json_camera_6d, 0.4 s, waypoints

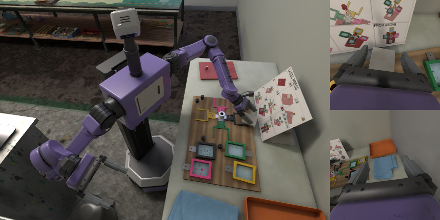R -146 225 544, 90 44 5, -33 72 -61, 94. L 522 34 1108, 72 67 18, -50 68 -53, 93. Base. Camera 986, -5 -63 -77
{"right": {"position": [-0.146, 0.225, 0.544], "rotation": [0.303, -0.532, -0.791, -0.326, 0.722, -0.610], "gripper": 0.094}, "left": {"position": [0.522, 0.034, 1.108], "rotation": [0.480, -0.291, -0.827, -0.499, 0.685, -0.531], "gripper": 0.093}, "base": [0.000, 0.000, 0.000]}

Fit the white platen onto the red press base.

{"right": {"position": [-0.146, 0.225, 0.544], "rotation": [0.303, -0.532, -0.791, -0.326, 0.722, -0.610], "gripper": 0.094}, "left": {"position": [0.523, 0.052, 1.131], "rotation": [0.480, -0.290, -0.828, -0.500, 0.685, -0.530], "gripper": 0.093}, "base": [0.000, 0.000, 0.000]}
